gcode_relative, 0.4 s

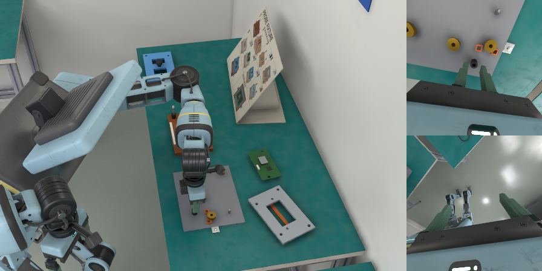R 328 -281 347, 0 0 -100, 0 -100 0, 110. L 470 162 50, 0 0 -100, 46 -89 0, 27. Base. Camera 785 -789 1337, -21 68 -70, 96 29 0

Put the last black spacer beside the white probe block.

T2 G91 G1 X-0.7 Y-0.2 Z-16.9
